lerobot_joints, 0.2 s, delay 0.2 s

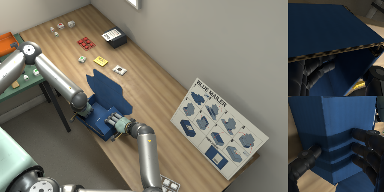R joints 70 52 -84 102 -42 21 51, 525 -69 81, 1 80 -60, 0 60 80, 46, tips 0 -32 145, 23 31 146, 0 31 146, -23 32 146. L joints 102 9 -124 106 -80 -12 98, 514 148 30, 29 38 -88, -9 92 37, 4, tips 0 15 145, 23 -8 144, 0 -7 143, -23 -7 144. Torso joints 689. Base. Camera 113 -603 1200, 47 37 -80, 63 -78 0
{"right_j1.pos": 69.7, "right_j2.pos": 52.4, "right_j3.pos": -84.1, "right_j4.pos": 101.8, "right_j5.pos": -42.3, "right_j6.pos": 21.3, "right_j7.pos": 51.0, "right_grip.pos": 36, "right_thumb_x.pos": 0.0, "right_thumb_y.pos": -31.9, "right_thumb_z.pos": 144.5, "right_index_x.pos": 23.0, "right_index_y.pos": 31.5, "right_index_z.pos": 146.2, "right_middle_x.pos": 0.0, "right_middle_y.pos": 31.4, "right_middle_z.pos": 146.2, "right_ring_x.pos": -23.0, "right_ring_y.pos": 31.9, "right_ring_z.pos": 146.2, "left_j1.pos": 102.4, "left_j2.pos": 8.9, "left_j3.pos": -124.2, "left_j4.pos": 106.0, "left_j5.pos": -80.0, "left_j6.pos": -12.2, "left_j7.pos": 98.0, "left_grip.pos": 3, "left_thumb_x.pos": 0.0, "left_thumb_y.pos": 14.9, "left_thumb_z.pos": 145.2, "left_index_x.pos": 23.0, "left_index_y.pos": -7.8, "left_index_z.pos": 144.0, "left_middle_x.pos": 0.0, "left_middle_y.pos": -7.1, "left_middle_z.pos": 143.2, "left_ring_x.pos": -23.0, "left_ring_y.pos": -6.8, "left_ring_z.pos": 144.4, "t1.pos": 689.3, "forward.pos": 0.0, "left.pos": 0.0, "turn_left.pos": 0.0}

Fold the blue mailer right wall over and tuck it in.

{"right_j1.pos": 78.2, "right_j2.pos": 45.4, "right_j3.pos": -87.2, "right_j4.pos": 109.6, "right_j5.pos": -55.4, "right_j6.pos": 0.1, "right_j7.pos": 59.7, "right_grip.pos": 36, "right_thumb_x.pos": 0.0, "right_thumb_y.pos": -32.8, "right_thumb_z.pos": 145.3, "right_index_x.pos": 23.0, "right_index_y.pos": 30.6, "right_index_z.pos": 146.7, "right_middle_x.pos": 0.0, "right_middle_y.pos": 30.9, "right_middle_z.pos": 146.9, "right_ring_x.pos": -23.0, "right_ring_y.pos": 30.1, "right_ring_z.pos": 146.8, "left_j1.pos": 102.7, "left_j2.pos": 9.6, "left_j3.pos": -124.8, "left_j4.pos": 106.5, "left_j5.pos": -78.6, "left_j6.pos": -12.4, "left_j7.pos": 97.4, "left_grip.pos": 0, "left_thumb_x.pos": 0.0, "left_thumb_y.pos": -19.9, "left_thumb_z.pos": 121.8, "left_index_x.pos": 23.0, "left_index_y.pos": -0.7, "left_index_z.pos": 141.9, "left_middle_x.pos": 0.0, "left_middle_y.pos": 5.9, "left_middle_z.pos": 139.1, "left_ring_x.pos": -23.0, "left_ring_y.pos": -0.8, "left_ring_z.pos": 143.4, "t1.pos": 689.1, "forward.pos": 0.0, "left.pos": -0.1, "turn_left.pos": 0.0}
